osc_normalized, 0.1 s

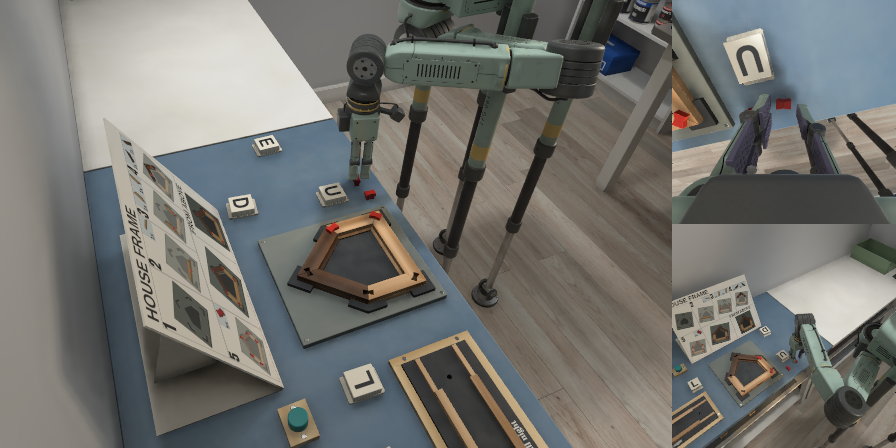R 470 169 52, 0 0 -100, -28 -96 0, 33. Base. Camera 895 918 755, -32 -62 -72, -91 42 4

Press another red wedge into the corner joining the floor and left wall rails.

[0.000, 0.000, -0.026, 0.000, 0.000, 0.000, 0.46, 0.000, 0.000, 0.000]
